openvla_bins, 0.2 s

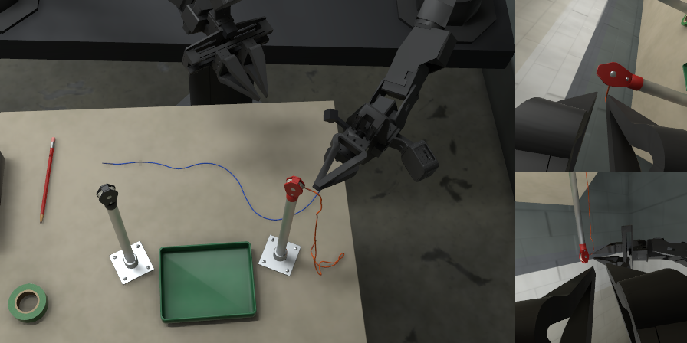R 3 -123 1067, 55 80 -25, 81 -42 42, 14. L 92 16 985, -62 69 -37, -11 40 91, 12. Camera 1178, 4 -45 -89

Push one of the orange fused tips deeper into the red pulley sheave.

128 128 128 128 128 128 53 127 130 126 128 128 128 46
